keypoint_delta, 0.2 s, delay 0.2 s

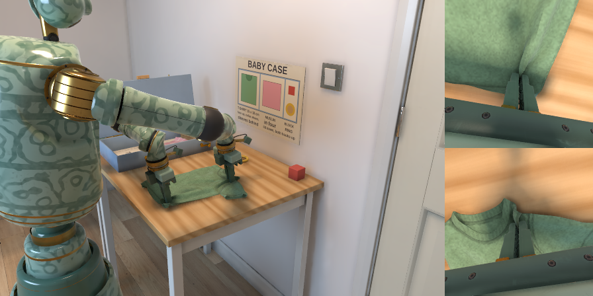R 31 575 1186, 14 98 11, 57 1 -82, 4. L -181 574 1039, 15 98 10, 56 0 -83, 4. Base. Camera 592, 0 36 93, 100 0 0

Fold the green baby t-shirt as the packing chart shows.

R497481505503501496497501503 L497482505498499504503499496 B500500500
